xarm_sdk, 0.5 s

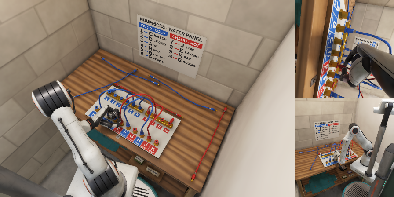R 463 82 80, 26 -85 -46, 96 27 4, 1, tips 23 50 155, 26 81 157, 9 64 89, -14 61 80, -31 59 72. Base. Camera -89 -226 1124, 58 14 -80, 24 -97 0
arm.set_servo_cartesian([463.0, 82.0, 80.0, 174.6, 62.7, 100.9])
arm.set_gripper_position(9)
arm.move_thumb(23.5, 49.8, 155.4)
arm.move_index(25.6, 80.8, 157.3)
arm.move_middle(9.1, 64.4, 88.8)
arm.move_ring(-14.3, 61.3, 79.7)
arm.move_little(-31.1, 59.4, 72.3)
base.move(0.0, 0.0, 0.0)

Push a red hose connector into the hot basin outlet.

arm.set_servo_cartesian([462.0, 80.8, 61.0, 161.8, 62.0, 89.7])
arm.set_gripper_position(3)
arm.move_thumb(28.0, 73.9, 141.7)
arm.move_index(30.6, 59.2, 143.4)
arm.move_middle(9.1, 64.5, 88.7)
arm.move_ring(-14.7, 61.0, 79.8)
arm.move_little(-30.3, 59.0, 72.8)
base.move(0.1, 0.0, 0.0)
